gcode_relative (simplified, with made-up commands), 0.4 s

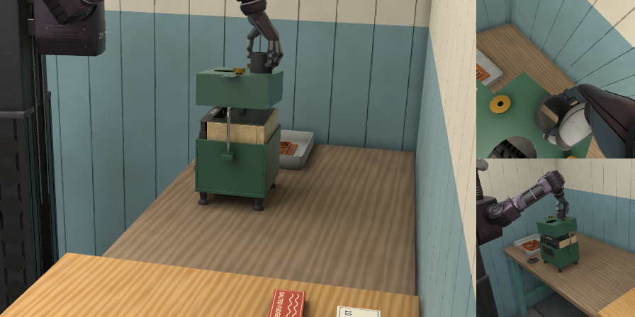R 538 -135 369, -33 11 -94, 93 -13 -34, 50, tips 13 21 104, 19 84 105, 2 82 105, -10 71 102, -24 75 92. Base. Camera 513 -1968 683, -1 95 -30, 100 2 3

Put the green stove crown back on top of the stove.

G91 G1 X-0.2 Y-0.1 Z-8.6 A0.0 B0.0 C0.0 S35.2
M100 (ring) -0.6 1.9 0.1
